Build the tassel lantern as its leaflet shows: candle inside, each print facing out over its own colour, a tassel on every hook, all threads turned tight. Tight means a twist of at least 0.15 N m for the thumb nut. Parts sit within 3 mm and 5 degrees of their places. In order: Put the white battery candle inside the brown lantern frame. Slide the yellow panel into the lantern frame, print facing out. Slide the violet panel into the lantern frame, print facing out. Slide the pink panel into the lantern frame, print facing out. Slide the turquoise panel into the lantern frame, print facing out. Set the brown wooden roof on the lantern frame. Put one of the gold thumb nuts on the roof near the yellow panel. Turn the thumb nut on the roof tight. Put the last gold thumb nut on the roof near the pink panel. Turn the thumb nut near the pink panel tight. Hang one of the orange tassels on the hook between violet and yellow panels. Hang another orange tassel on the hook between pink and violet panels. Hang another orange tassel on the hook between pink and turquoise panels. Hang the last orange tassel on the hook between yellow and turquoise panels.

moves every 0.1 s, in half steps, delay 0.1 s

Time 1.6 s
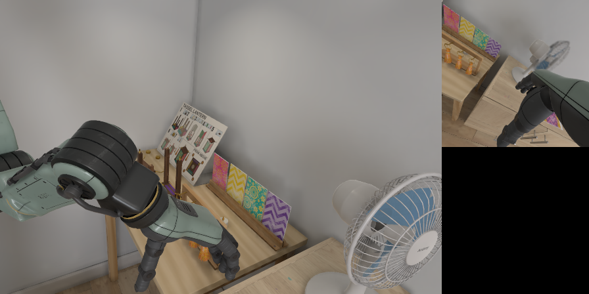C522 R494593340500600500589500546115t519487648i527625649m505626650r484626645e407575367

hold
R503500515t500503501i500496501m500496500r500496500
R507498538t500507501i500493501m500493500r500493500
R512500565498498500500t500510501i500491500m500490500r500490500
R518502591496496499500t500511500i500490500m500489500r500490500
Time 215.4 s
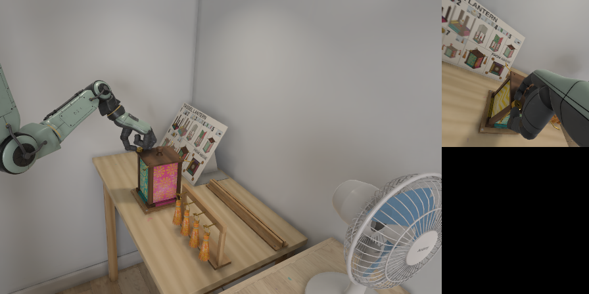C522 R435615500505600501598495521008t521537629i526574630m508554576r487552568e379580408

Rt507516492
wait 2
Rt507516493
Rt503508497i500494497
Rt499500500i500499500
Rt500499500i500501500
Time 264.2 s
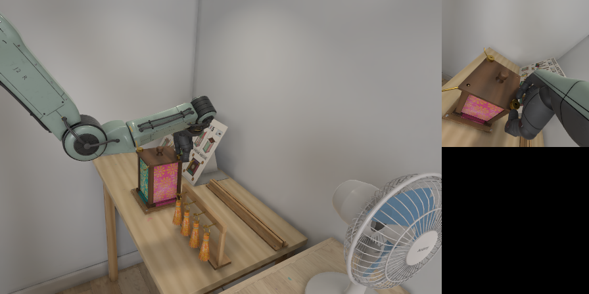C522 R475614492499600504454496589017t522531628i523582630m508553589r487549580e421571421

R500502500498436500500t500508500i501492500
R498500500498460500500t500509500i501490500
Rt500499499i500500499r500500499
Rt500500498i500499498m500500497r500500497
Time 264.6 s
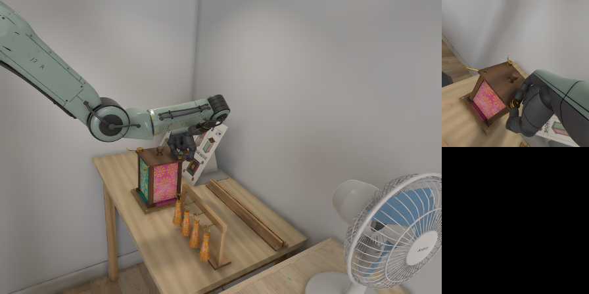C522 R474615493497600503421496561008t523537629i524576631m508553589r487549580e431561430

Rt500502497i500498497m500500496r500500496
R500502500500506500500
R502502500500530500500t501504499i501495499m500500496r500500497
R502500498500554500500t500502500i500497500m500500496r500500497
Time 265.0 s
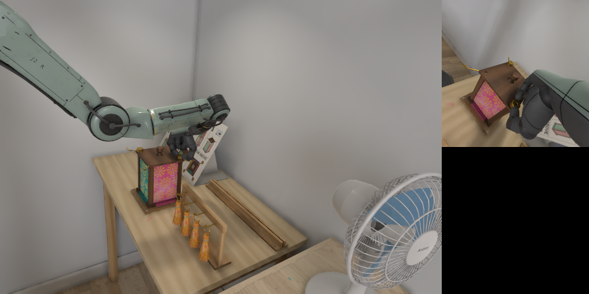C522 R474615493497600503422496562008t522537627i524576629m508553586r487549576e431561429

R500500498500566500500t500501501i500498501m500500496r500500497
R500500498502570500500t500502501i500498500m500500496r500500497
R500502498502570500500t501503500m500500496r500501497
R500502498500570500500i501497499r500501497
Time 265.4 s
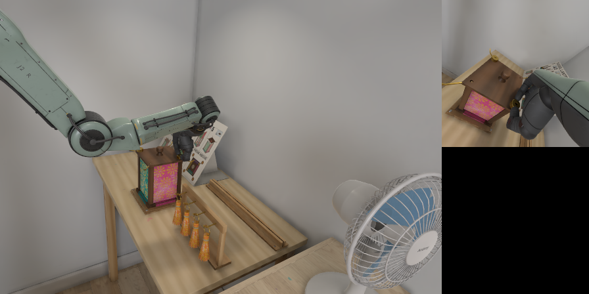C522 R475615492498600504457496590008t522537628i524575630m508553581r487549572e421571421

R500502498500570500500t501504498i501496498m500501497r500501497
R500502498500570498500r500501498
R498502498500570498500t501505498i500495498m500501498r500501498
R498500498500570498500t501505499r499502499
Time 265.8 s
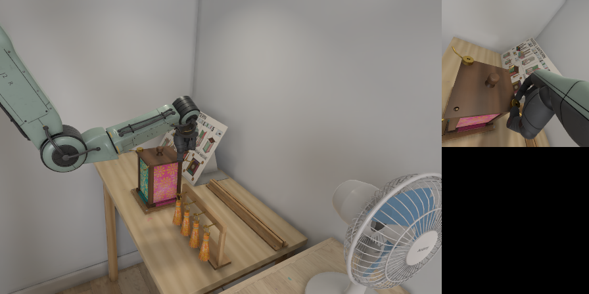C522 R475615492500600504508496600007t522538628i524575629m508554577r487550569e407579414

R498500498500568498500
R498502500500566498500
R498502500500566498500
R498502500500564498500
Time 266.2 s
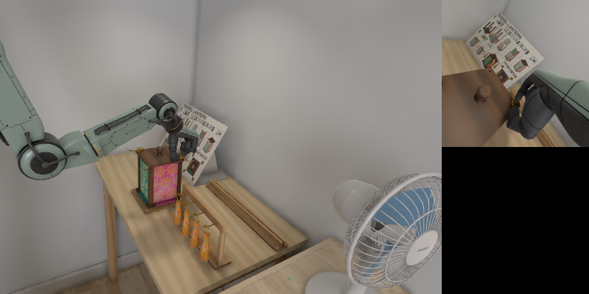C522 R475615491502600503556496583007t522538628i524575630m508554576r486552568e396583410

R498502500500562500500
R498502500500562500500
R498502500500564500500
R498502500500566500500
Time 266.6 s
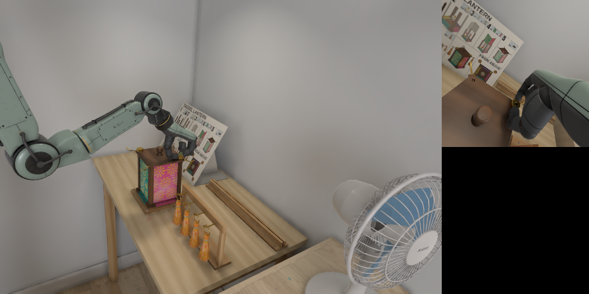C522 R474615491503600502588496547007t522538628i524575630m508554576r486552568e392583411

R500500500498552498500t500502499i500498499
R500500502498526498500t499500500i500499500
Rt500499500i500501500
Ri500501500
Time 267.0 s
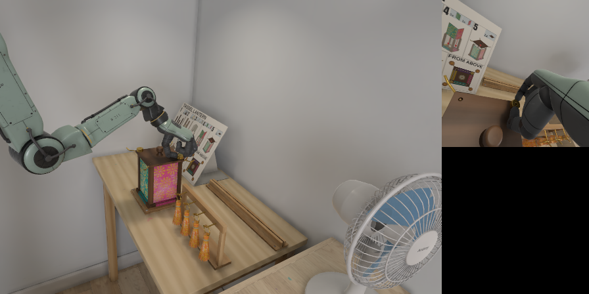C522 R474615491505600501599495513008t521537628i524575630m508554576r486552568e392582416

Rt501499500i500501500
Rt501498500i500502500
Rt500495500i499505499
Rt500494501i499505500
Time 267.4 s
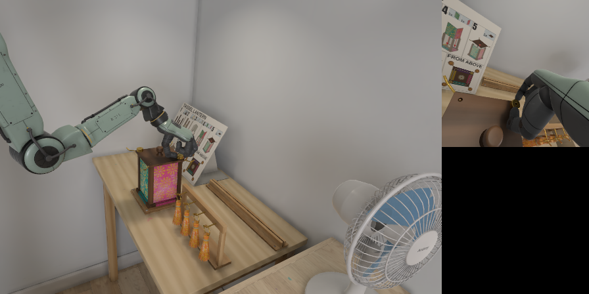C522 R474615491505600501599495513010t522536628i524577630m508554576r486552568e392582416

Rt500497500m500499503r500499503
Rm500499508r501497507
R500500500500486502500m500498509r501497508
R502498500500458502500m500499508r500498507
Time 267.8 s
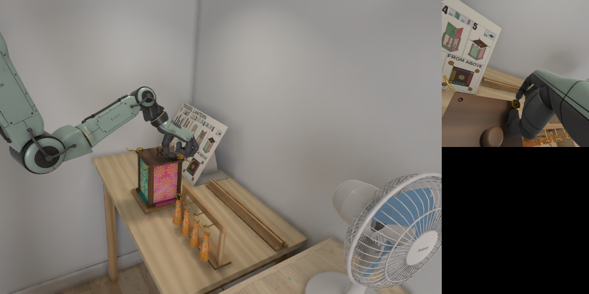C522 R474615491505600501599495513017t522531628i523581630m508553579r486550571e392582416

R502498498500440500500t500500501m500500506r500499505
R502496498500436498500
R502496498500438500500r500500502
R502498500502438500500m500500501
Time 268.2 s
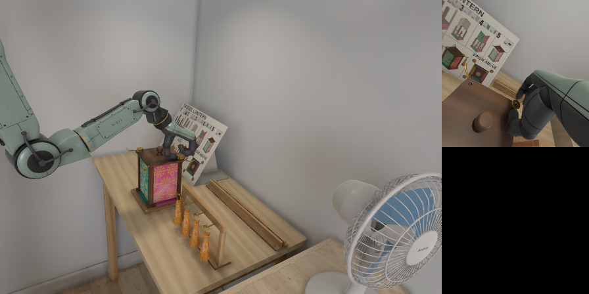C522 R474614491504600501587496549016t522531629i523581630m508552588r487548579e392583411

R502500502502438500500
R502500502502436500500
R502500500500436500500
R502500500500434502500
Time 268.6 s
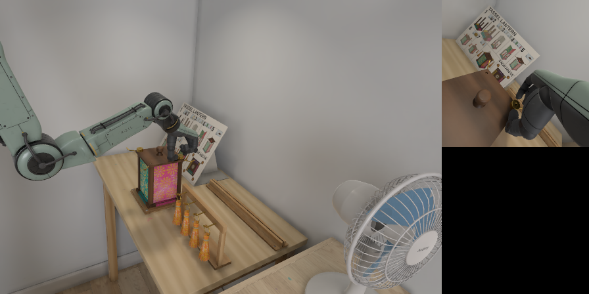C522 R475614492503600504554495584016t522531629i523581630m508552589r486548579e396583410

R502500502500432502500
R502498502500430502500
R502500502500432502500
R502500502500432502500
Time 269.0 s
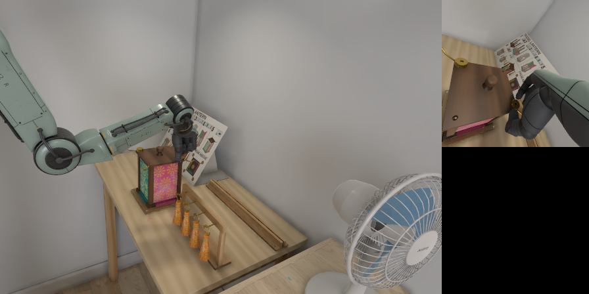C522 R475614492501600504506496600016t522531629i523581630m508552589r486548579e407579414

R500500502500430502500
R500498502500432500500
R500500502500432500500t500502500i500499501
R498502502500432502500t500505500i500496501
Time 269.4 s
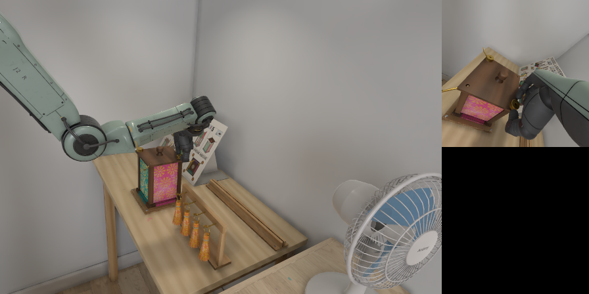C522 R475614492499600504456496589016t522531629i523581630m508552589r486548579e421571421

R500502502498434502500t501508500i501492501
R500502500498458500500t501509500i501495500
R500500500500486500500i501494500
Rt500497499i500498498
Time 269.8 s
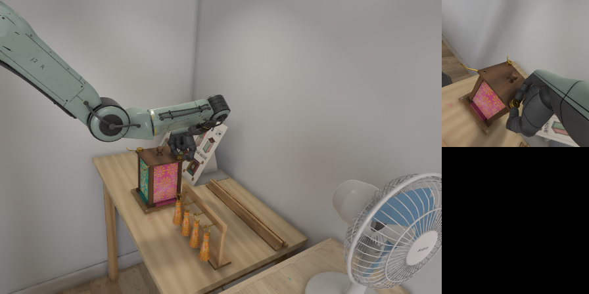C522 R475615493497600503421496562008t522537629i523576632m508552589r486548579e431561430

Rt500498497i501495497m500500497r500500497
R498502500498504500500t500501497i501494496m500500496r500500496
R502500500498526500500
R502500498500552500500t501505499i501494498m500500496r500500497
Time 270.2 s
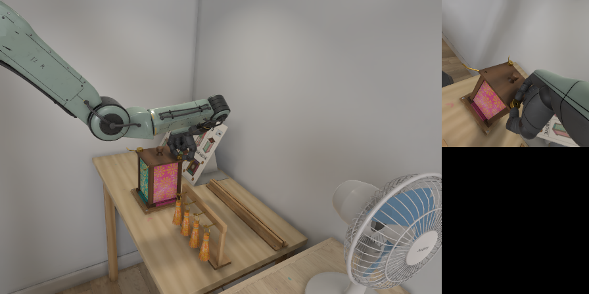C522 R474615493497600503422496562009t522536628i524575630m508552587r486548577e431561430

R501498496502566500500t501504499i501495499m500500496r500500497
R501498496502570500500m500500496r500500497
R501500496500570500500i501494498m500500496r500501497
R501500496500568498500m500500496r500501497
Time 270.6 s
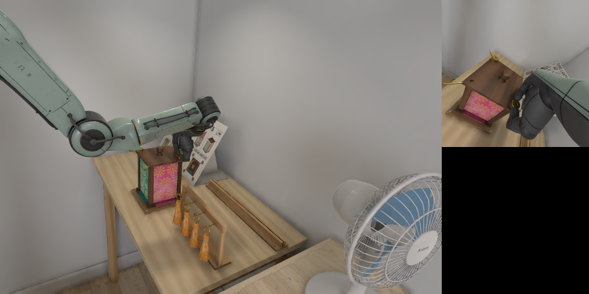C522 R475615492498600504457496590008t522536628i524575631m508552582r486548573e421571421

R501500496500568498500r500501497
R501500496500570498500m500501497r500501497
R498500498500570498500
R498500498502568500500
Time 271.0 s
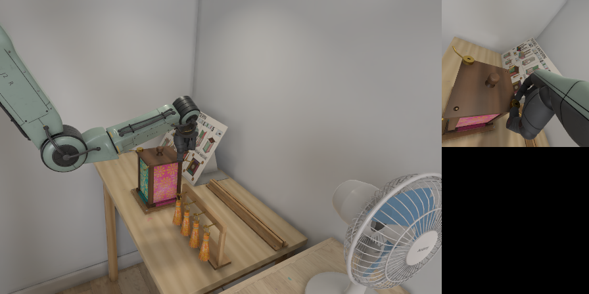C522 R475615492500600504508496600008t523536628i524574631m508553578r486550569e407579414

R498500498502566500500m500501499r500502499
R498500498500566498500
R498500498498566498500
R498500498498564498500
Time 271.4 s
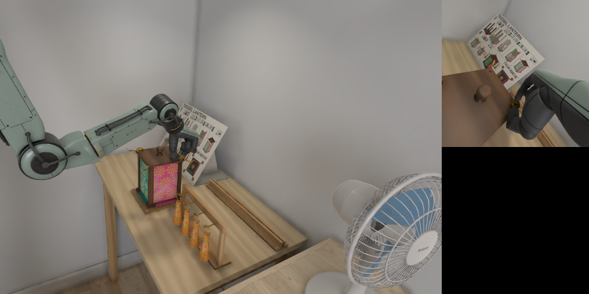C522 R475615492502600504555496583009t523536628i524574631m508554576r486552568e396583410

R498500500498562498500
R498500500500562500500
R498500500500564500500
R496500499498566500500
